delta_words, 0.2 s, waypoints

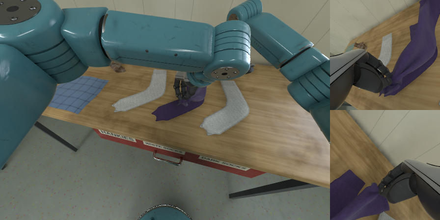R 227 286 549, 0 100 0, 7 0 100, 0, tips 15 46 122, 21 55 125, 4 54 124. L 66 285 294, 0 100 0, 45 0 -89, 0, tips 16 -45 122, 22 -57 126, 4 -51 123. Base. Head 0 50. Camera 1210, 0 77 64, 100 0 0

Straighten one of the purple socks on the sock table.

R left 2 down 11 tipaway 0t504528484i498477488m500491496 L left 2 down 13 tipaway 0t504470483i497526487m501507496 B500500500
